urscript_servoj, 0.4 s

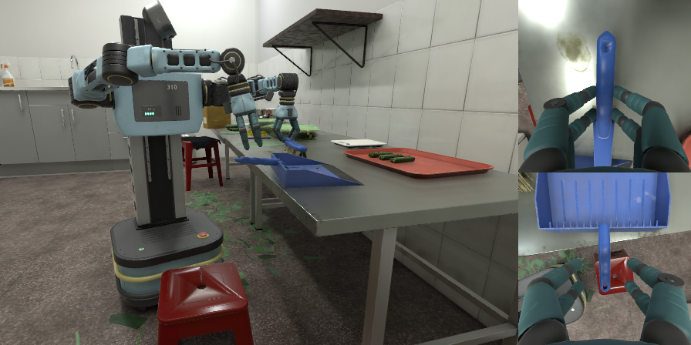R joints 106 -14 -99 52 110 -76 87, 498 168 684, 10 20 -97, 92 -38 2, 60, tips 19 -38 131, 19 38 131, -19 38 131, -19 -38 131. L joints 80 123 -74 133 99 -93 -93, 245 454 647, -3 1 -100, 24 97 0, 15, tips 19 16 130, 19 -15 130, -19 -16 131, -19 15 131. Torso joints 337. Camera 1252 -223 806, -85 47 -24, 48 88 0
servoj([1.8503, -0.2422, -1.7290, 0.9135, 1.9149, -1.3294, 1.5268]) # right
rq_move(119) # right
set_thumb([0.019, -0.038, 0.131]) # right
set_index([0.019, 0.038, 0.131]) # right
set_middle([-0.019, 0.038, 0.131]) # right
set_ring([-0.019, -0.038, 0.131]) # right
servoj([1.3931, 2.1483, -1.2933, 2.3248, 1.7230, -1.6297, -1.6244]) # left
rq_move(221) # left
set_thumb([0.019, 0.016, 0.130]) # left
set_index([0.019, -0.015, 0.130]) # left
set_middle([-0.019, -0.016, 0.131]) # left
set_ring([-0.019, 0.015, 0.131]) # left
set_torso([0.337])

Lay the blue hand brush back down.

servoj([1.8800, -0.1699, -1.7447, 1.0286, 1.9326, -1.3079, 1.5618]) # right
rq_move(118) # right
servoj([1.3920, 2.1470, -1.2942, 2.3244, 1.7229, -1.6288, -1.6236]) # left
rq_move(252) # left
set_thumb([0.019, 0.013, 0.129]) # left
set_index([0.019, -0.009, 0.127]) # left
set_middle([-0.019, -0.009, 0.128]) # left
set_ring([-0.019, 0.008, 0.128]) # left
